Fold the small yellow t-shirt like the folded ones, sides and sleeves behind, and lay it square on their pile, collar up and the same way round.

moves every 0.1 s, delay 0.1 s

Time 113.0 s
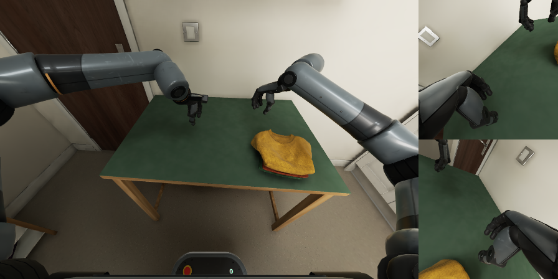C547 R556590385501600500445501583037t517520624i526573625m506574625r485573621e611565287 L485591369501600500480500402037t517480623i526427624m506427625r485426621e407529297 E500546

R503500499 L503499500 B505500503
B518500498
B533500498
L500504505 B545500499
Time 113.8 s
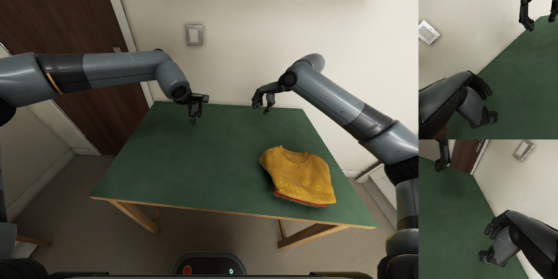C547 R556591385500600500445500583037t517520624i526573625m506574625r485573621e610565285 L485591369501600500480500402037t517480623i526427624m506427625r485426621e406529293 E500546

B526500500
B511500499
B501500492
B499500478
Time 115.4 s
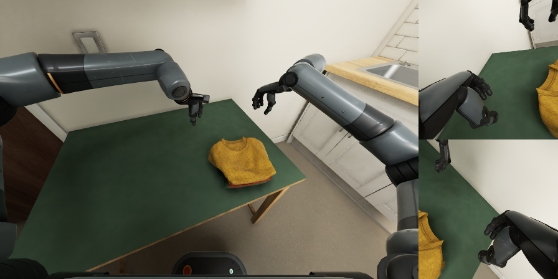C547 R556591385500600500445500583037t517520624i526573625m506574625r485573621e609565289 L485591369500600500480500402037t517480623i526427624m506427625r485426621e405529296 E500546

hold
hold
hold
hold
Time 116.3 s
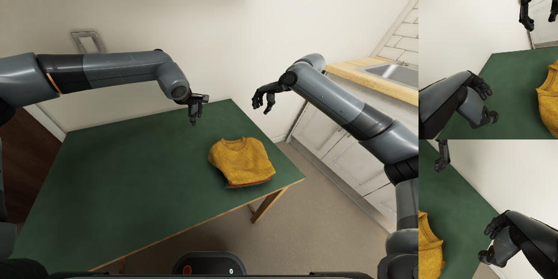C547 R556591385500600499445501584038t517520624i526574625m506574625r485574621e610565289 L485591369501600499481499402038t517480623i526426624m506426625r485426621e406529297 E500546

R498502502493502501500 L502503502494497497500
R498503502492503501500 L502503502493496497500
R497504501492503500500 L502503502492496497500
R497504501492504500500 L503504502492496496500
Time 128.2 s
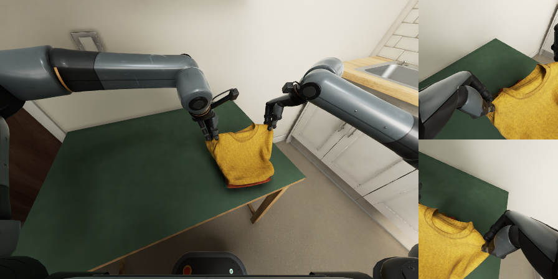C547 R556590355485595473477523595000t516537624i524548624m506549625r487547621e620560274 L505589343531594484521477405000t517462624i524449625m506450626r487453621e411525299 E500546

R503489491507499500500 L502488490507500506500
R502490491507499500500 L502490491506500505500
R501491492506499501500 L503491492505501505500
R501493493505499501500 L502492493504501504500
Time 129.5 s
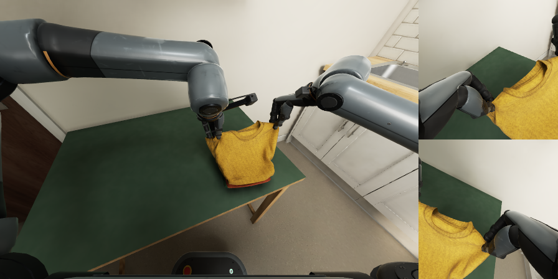C547 R557584350485598488476508597000t516537624i524548624m506549625r487547621e625553262 L507583338519598496522491403000t517462624i524449625m506450626r487453621e417517298 E500546

hold
hold
R500495499502499500500 L500495499502500501500
R500490497503499500500 L500491497503501501500
R501487496504499500500 L501487496504502502500
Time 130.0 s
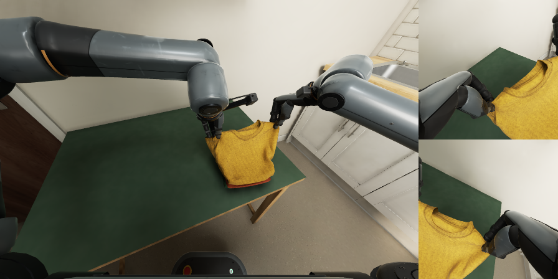C547 R557583350485598489475507597000t516537624i524548624m506549625r487547621e626553261 L507582337518598497522493403000t517462624i524449625m506450626r487453621e417516297 E500546

R502486496505498500500 L500486496504502502500
R501485496506498500500 L500485496505502502500
R500484496506498500500 L500484496506501503500
R501482497506498500500e501483486 L500483496506501503500e503487493
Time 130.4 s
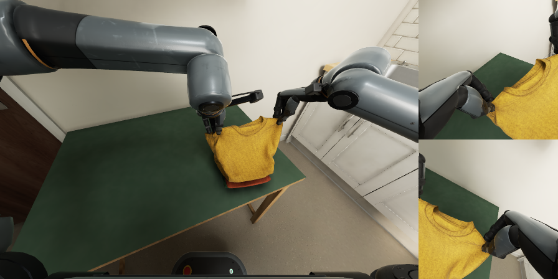C547 R558577348485599497473499596000t515537624i524548624m506549625r487547621e626548257 L507576336515599504519501402000t517462624i524449625m506450626r487453621e417513296 E500546

R502481497507498500500 L500482496506502503500
R501480497507498500500 L500480497506503503500
R500480497507497500500 L500479498507503503500
R500479498508497500500 L500479498507502503500
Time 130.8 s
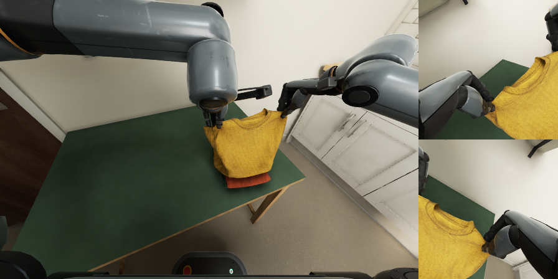C547 R558568347485599506469490595000t515537624i524548624m506549625r487547621e627541250 L507567335511599512516511402000t517462624i524449625m506450626r487453621e418508293 E500546

R501478498508497500500 L500478498507502504500
R502477498507497501500 L500477498507503503500
R502477499507497501500 L500476499507503503500
R501476500507497501500 L499476500506503502500
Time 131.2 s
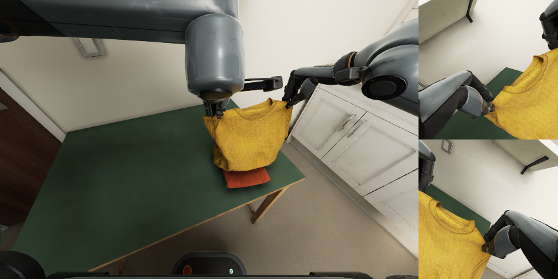C547 R559559347484597517465479591000t515537624i524548624m506549625r487547621e627543248 L506558334507597523511522403000t517462624i524449625m506450626r487453621e418505290 E500546

R500475501506496501500 L499476501506504501500
R499475502506496501500 L499476502506504501500
R499476503506496501500 L498475503506504502500
R500476503506496502500 L498476503506504502500
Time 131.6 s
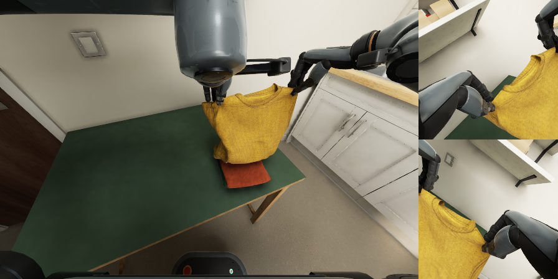C547 R558548348481595525461469587000t515537624i524548624m506549625r487547621e628546249 L506547335506595531505531405000t517462624i524449625m506450626r487453621e416502286 E500546

R500476504505496502500e499492501 L499476504506504501500e495495490
R499476505505496501500 L498476505506504501500e495495491
R499476505506497501500 L497477505505503501500e494497493
R499477506506497501500 L497478506505503501500
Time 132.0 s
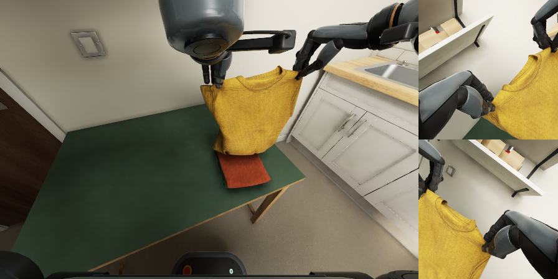C547 R558538350477592531457462581000t515537624i524548624m506549625r487547621e627543249 L505537337506592539499539408000t517462624i524449625m506450626r487453621e414500283 E500546

R499479506505496501500 L498479506505503501500
R499479507505496502500 L498479507505503501500
R499480507505497502500 L498480507505503501500
R499481506504498501500 L498481506505503501500
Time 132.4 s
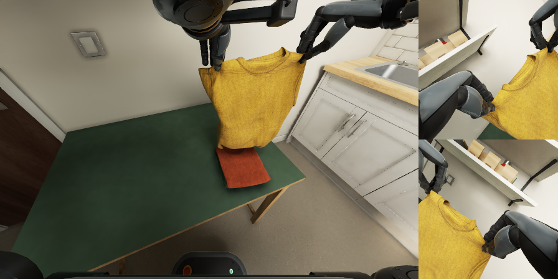C547 R557528353473589537453454576000t515537624i524548624m506549625r487547621e626538250 L505527341506589545494545411000t517462624i524448625m506450626r487453621e412500280 E500546

R499482506504498501500 L498483506504503501500
R498484506504497501500 L498484506504503501500
R499486507504497501500 L498486506504503500500
R499488506503498501500 L498487506503502500500
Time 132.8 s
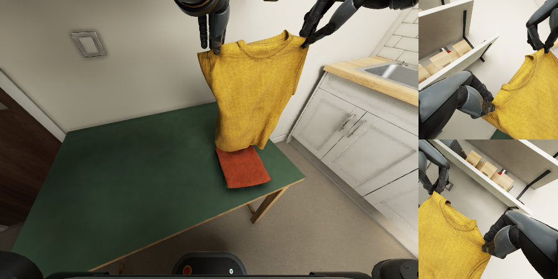C547 R557521356471586541451450571000t515537624i524548624m506549625r487547621e625537254 L504520343507586550490551414000t517462624i524448625m506450626r487453621e410500279 E500546

R499489505502499500500 L498489505502501501500
R499492503502499500500 L499493502502501501500
hold
hold
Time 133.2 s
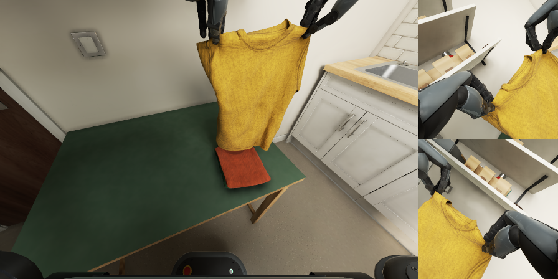C547 R556517358469585543450447569000t515537624i524548624m506549625r487547621e625539259 L503516345507585553488553416000t517462624i524448625m506450626r487453621e410500279 E500546

hold
hold
hold
hold
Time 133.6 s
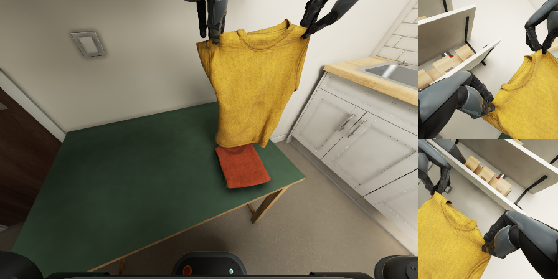C547 R556517358469585543450447569000t515537624i524548624m506549625r487547621e625539259 L503516345507585553488553416000t517462624i524448625m506450626r487453621e410500279 E500546

hold
hold
hold
hold
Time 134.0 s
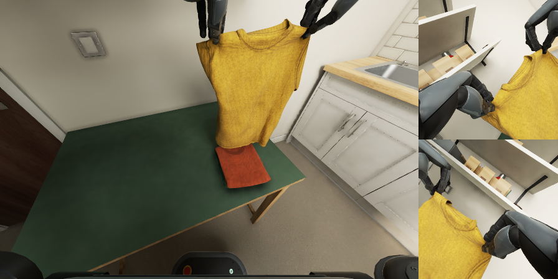C547 R556517358469585543450447569000t515537624i524548624m506549625r487547621e625539259 L503516345507585553488553416000t517462624i524448625m506450626r487453621e410500279 E500546

hold
hold
hold
hold
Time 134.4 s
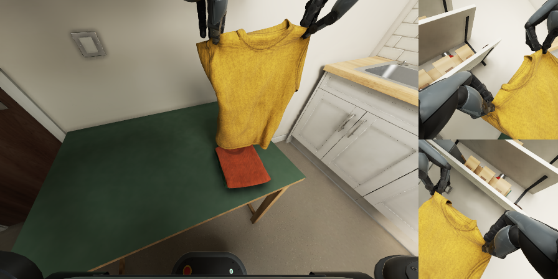C547 R556517358469585543450447569000t515537624i524548624m506549625r487547621e625539259 L503516345507585553488553416000t517462624i524448625m506450626r487453621e410500279 E500546

hold
hold
hold
hold
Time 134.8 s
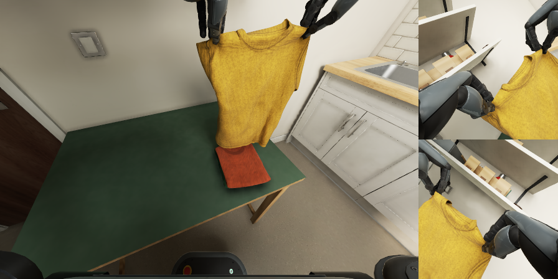C547 R556517358469585543450447569000t515537624i524548624m506549625r487547621e625539259 L503516345507585553488553416000t517462624i524448625m506450626r487453621e410500279 E500546

hold
hold
B500500504
B500500514
B500500528
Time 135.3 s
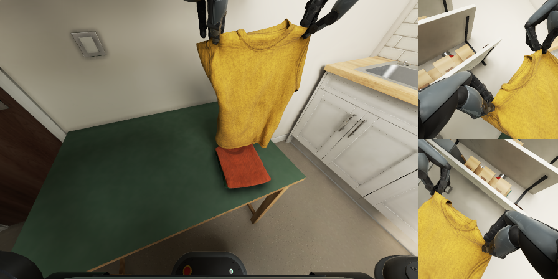C547 R556517358469585543450447569000t515537624i524548624m506549625r487547621e624539259 L503516345507585553488553416000t517462624i524448625m506450626r487453621e409500279 E500546

R498500500 L498500500 B500500541
B500500551
L497500500 B500500560
R499499500 B500500566
